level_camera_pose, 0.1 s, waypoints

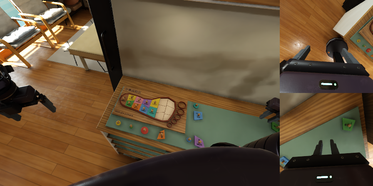R 635 591 264, -1 100 0, 80 1 -60, 26. L -386 421 210, 0 100 0, 96 0 29, 110. Base. Camera 677, 0 81 58, 100 0 0
R659648316499600500580501440026 L404605303500600500596500529110 B500500500

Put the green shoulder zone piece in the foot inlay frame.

R680650311500600500581500441026 L403605303
